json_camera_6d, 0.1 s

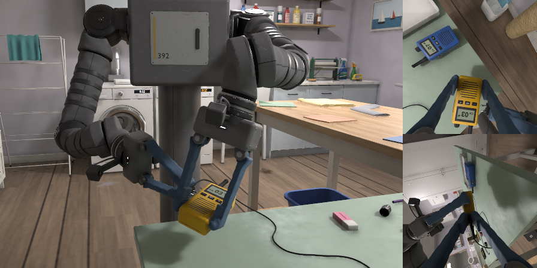R -32 98 645, 70 37 -61, -11 90 42, 8. L -3 123 573, -32 94 7, -84 -31 45, 54. Camera 322, 1 -98 -21
{"right": {"position": [-0.032, 0.098, 0.645], "rotation": [-0.703, 0.227, -0.674, -0.109, 0.902, 0.418], "gripper": 0.008}, "left": {"position": [-0.003, 0.123, 0.573], "rotation": [-0.447, -0.088, -0.890, -0.835, -0.315, 0.451], "gripper": 0.054}}

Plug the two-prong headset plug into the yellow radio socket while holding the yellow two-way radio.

{"right": {"position": [-0.027, 0.099, 0.643], "rotation": [-0.697, 0.245, -0.674, -0.103, 0.896, 0.432], "gripper": 0.000}, "left": {"position": [-0.003, 0.123, 0.573], "rotation": [-0.448, -0.088, -0.890, -0.835, -0.315, 0.451], "gripper": 0.044}}
